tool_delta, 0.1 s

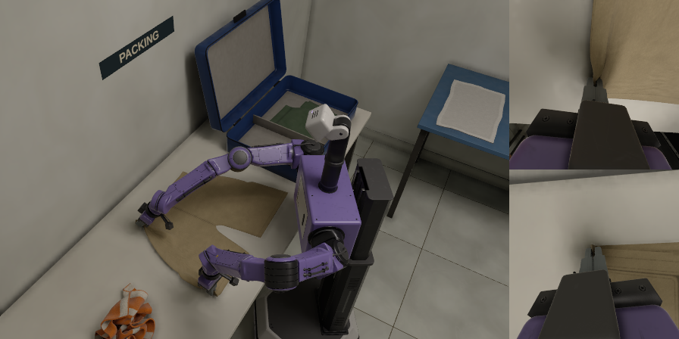R -387 1514 1196, -52 84 18, 34 1 94, 5. L -81 1517 895, -4 100 3, 56 0 83, 4. Base. Camera 1535, 4 70 71, 100 -5 0

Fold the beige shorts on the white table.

R508503487504499502498 L506505470501501501496 B500500500
